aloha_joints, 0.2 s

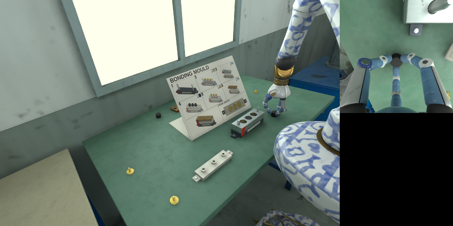R joints 28 36 -8 123 13 22 -17, 369 -213 847, -1 1 -100, 87 -50 -1, 24, tips 0 -20 146, 18 9 146, -18 10 146. Torso joints 577. Base. Camera 21 616 1375, 72 -46 -52, -59 -80 -12
[0.487, 0.634, -0.138, 2.147, 0.227, 0.382, -0.290, 0.17, 0.000, -0.020, 0.146, 0.018, 0.009, 0.146, -0.018, 0.010, 0.146, 0.577, 0.000, 0.000, 0.000]

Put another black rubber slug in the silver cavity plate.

[0.473, 0.597, -0.150, 2.156, 0.219, 0.410, -0.279, 0.07, 0.000, -0.016, 0.144, 0.011, 0.006, 0.142, -0.011, 0.006, 0.143, 0.577, 0.000, 0.000, 0.000]
